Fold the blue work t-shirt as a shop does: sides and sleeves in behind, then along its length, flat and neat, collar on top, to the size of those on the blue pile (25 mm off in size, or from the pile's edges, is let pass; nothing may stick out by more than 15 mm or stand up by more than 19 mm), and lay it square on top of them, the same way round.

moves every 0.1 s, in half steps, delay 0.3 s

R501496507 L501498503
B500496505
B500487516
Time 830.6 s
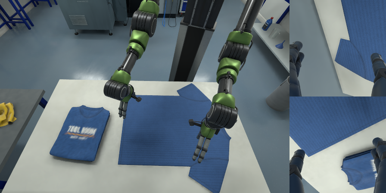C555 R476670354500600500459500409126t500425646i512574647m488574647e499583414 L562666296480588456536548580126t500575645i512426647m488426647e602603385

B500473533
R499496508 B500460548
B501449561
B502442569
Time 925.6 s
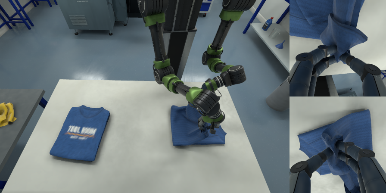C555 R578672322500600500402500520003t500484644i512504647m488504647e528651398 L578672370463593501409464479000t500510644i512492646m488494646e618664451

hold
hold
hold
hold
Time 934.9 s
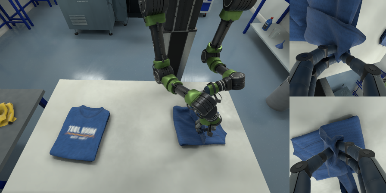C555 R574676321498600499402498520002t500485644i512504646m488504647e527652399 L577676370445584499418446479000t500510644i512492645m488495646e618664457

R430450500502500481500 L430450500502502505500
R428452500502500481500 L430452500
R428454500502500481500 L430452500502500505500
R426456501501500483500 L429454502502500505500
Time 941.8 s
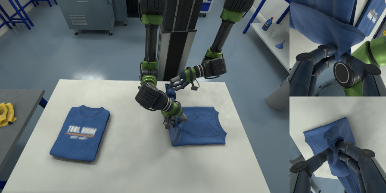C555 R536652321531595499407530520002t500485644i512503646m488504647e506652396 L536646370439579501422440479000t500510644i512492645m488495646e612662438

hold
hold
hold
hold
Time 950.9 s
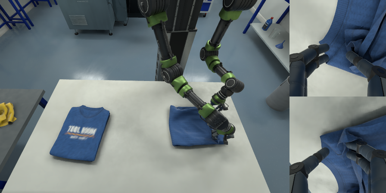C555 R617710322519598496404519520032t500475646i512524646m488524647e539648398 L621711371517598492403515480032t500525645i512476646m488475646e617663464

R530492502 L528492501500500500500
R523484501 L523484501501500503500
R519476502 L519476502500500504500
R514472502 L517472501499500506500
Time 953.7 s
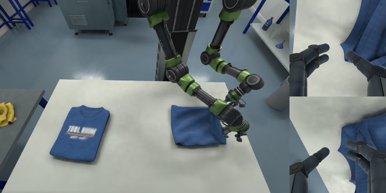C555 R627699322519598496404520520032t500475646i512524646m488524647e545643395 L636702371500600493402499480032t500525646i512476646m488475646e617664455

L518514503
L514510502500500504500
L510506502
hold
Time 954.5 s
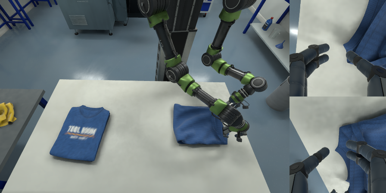C555 R627699322519598496404520520032t500475646i512524646m488524647e545643395 L642706371494600493402493480032t500525646i512476646m488475646e619664453

L495498502499498502500t500511499i500490500m500490500
L492496503498496506500t500522499i500482500m500482500
L489494504496494509500t500529499i500476500m500475500
L487492505495492511500t500527500i500473500m500472500
L482492505496492514500t500525500i500476500m500473500
L481490505496492514500t500522500i500477500m500478500
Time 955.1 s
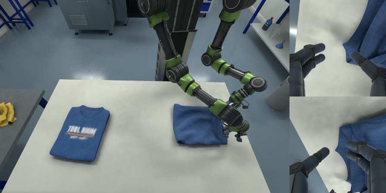C555 R627699322519598496404520520032t500475646i512524646m488524647e545643395 L641706371493599493403492479058t500539645i512464647m488464647e619664453

L478490506496494514500t500515500m500487500
L477488508497494512500i500489499m500490499
L477488508499494513500m500495500
L477484508500494511500i500497500
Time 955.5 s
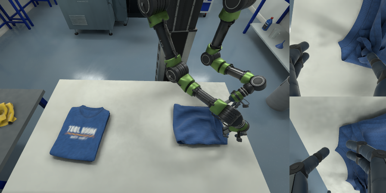C555 R627699322519598496404520520032t500475646i512524646m488524647e545643395 L639704372487599490404485475120t500571645i512434647m488433647e618664454

L481484505499496508500
L481482503
L483480504
L483478504497498501500
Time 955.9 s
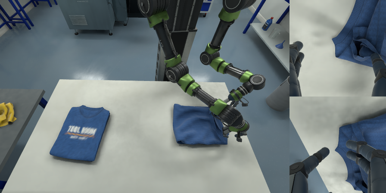C555 R627699322519598496404520520032t500475646i512524646m488524647e545643395 L635703373481597489406478472126t500575645i512426646m488426647e617664456

L485476504
L488474503
L488474502
L491474501
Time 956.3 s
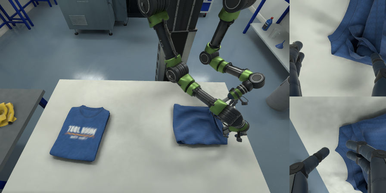C555 R627699322519598496404520520032t500475646i512524646m488524647e545643395 L633700373480597488407477471126t500575645i512426647m488426647e616664457

L493478501
L496482500
L497486501497500501500
hold
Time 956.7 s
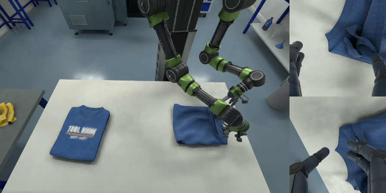C555 R627699322519598496404520520032t500475646i512524646m488524647e545643395 L631696373479597487407477471126t500575645i512426647m488426647e616664458

hold
L497498501500500500500
hold
L497498501
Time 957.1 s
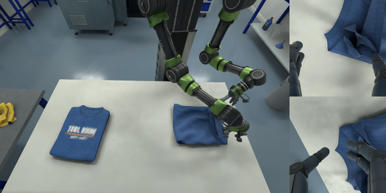C555 R627699322519598496404520520032t500475646i512524646m488524647e545643395 L631694373479597486407476471126t500575645i512426647m488426647e616664458

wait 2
L495498502t500494500i500505500m500505500
L493498501t500487500i500512500m500512500
L487500501501502498500
L480500500t500489499i500510499m500510499
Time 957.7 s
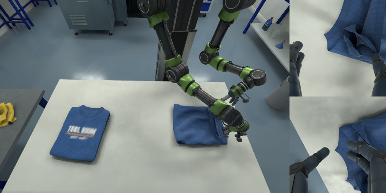C555 R627699322519598496404520520032t500475646i512524646m488524647e545643395 L631694373479597487407476471126t500575645i512426647m488426647e616664458

L472500499503504499500t500489500i500511500m500510500
L467500496503504499500t500488500i500511500m500511500
L463500495503504497500t500487500i500512500m500511500
L459502493503504497500t500488500i500511500m500511500
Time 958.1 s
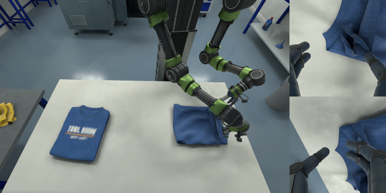C555 R627699322519598496404520520032t500475646i512524646m488524647e545643395 L629694372480597487407477472103t500560645i512440647m488440647e616664458

L457504494503504497500t500488500i500511500m500511500
L455504494503504497500t500488500i500512500m500511500
L455506494503504497500t500488500i500512500m500512500
L455506494503504497500t500488500i500512500m500512500
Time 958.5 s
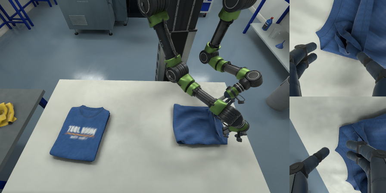C555 R627699322519598496404520520032t500475646i512524646m488524647e545643395 L624695371481598490406478474075t500545645i512454647m488453647e616664458

L457506494503504497500t500488500i500512500m500512500
L457508493503504497500t500488500i500512500m500512500
L457510493503504497500t500488500i500512500m500513500
L456512492503504497500t500495500i500512500m500513500
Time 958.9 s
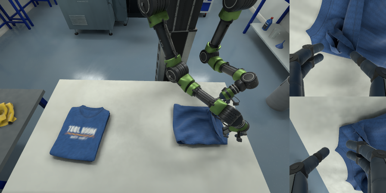C555 R627699322519598496404520520032t500475646i512524646m488524647e545643395 L617696370482598492405481475047t500531646i512467647m488466647e616664459

L456514492505504498500t500495500i500506500m500506500
L456518490505504498500t500499500i500501500
L458520491505504498500t500493498i500504498m500504498
L460524491505504498500t500499500i500501500m500502500
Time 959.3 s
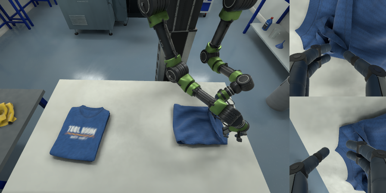C555 R627699322519598496404520520032t500475646i512524646m488524647e545643395 L611697369484599495404483477022t500520646i512481647m488481647e617664458

L466526494504504495500t500495498i500505498m500505498
L472528494504504495500t500492497i500508498m500508498
L478530495t500502500i500500501m500500501
L482532497t500504502i500498501m500498501
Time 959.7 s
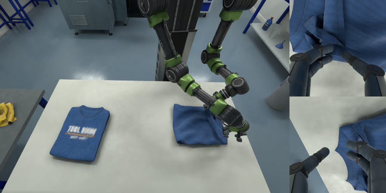C555 R627699322519598496404520520032t500475646i512524646m488524647e545643395 L605701367485599498404485478015t500516645i512483646m488484646e618664457

L486534498
L489534500
L493532501
L496528500
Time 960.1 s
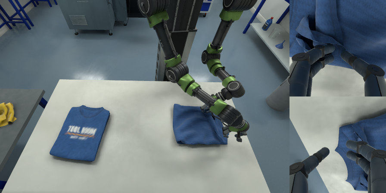C555 R627699322519598496404520520032t500475646i512524646m488524647e545643395 L601706366487599500403487480013t500516645i512485646m488486646e618664455

L496520500
L497514501m500499500
Lm500498501
hold
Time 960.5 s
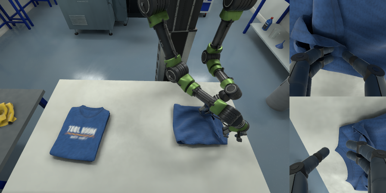C555 R627699322519598496404520520032t500475646i512524646m488524647e545643395 L601711366487599500403487480015t500517646i512484646m488485646e618664456

Li500499501
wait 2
L497504501t500501500m500498501
L497506501
L499508502m500497501
L499508502
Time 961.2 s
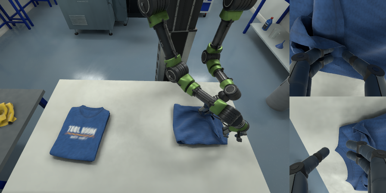C555 R627699322519598496404520520032t500475646i512524646m488524647e545643395 L600712366487599500403487480015t500517646i512484646m488485646e618664456

hold
Li500498501
hold
Lm500496501
hold
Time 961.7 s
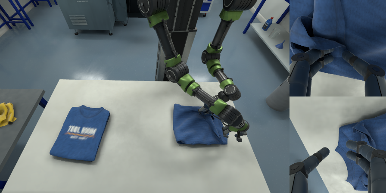C555 R627699322519598496404520520032t500475646i512524646m488524647e546643395 L600712366487599500403487480015t500517645i512485646m488485646e618664456

hold
Lt500512500
Lt500519503
Lt500520503
Lt500520503m500495502
Lt500517500
Lt500514499
Lt500513498
